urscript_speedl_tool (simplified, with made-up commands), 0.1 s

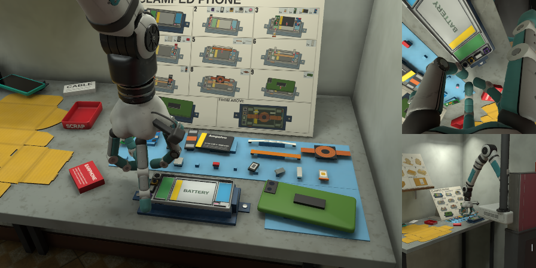R -119 437 534, -3 100 0, -98 -3 19, 16, tips 0 -16 133, 110 -36 132, 10 13 133, -9 13 133, -113 -37 129. Base. Camera 485, -2 57 82, 100 4 0

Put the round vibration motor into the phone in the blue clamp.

speedl(in_tool([-0.001, 0.006, 0.001, 0.00, 0.00, 0.00]), a=5)
rq_move(229)
set_thumb([0.000, 0.000, 0.000])
set_index([0.000, 0.000, 0.000])
set_middle([0.000, 0.000, 0.000])
set_ring([0.000, 0.000, 0.000])
set_little([0.000, 0.000, 0.000])
set_base([0.000, 0.000, 0.00])
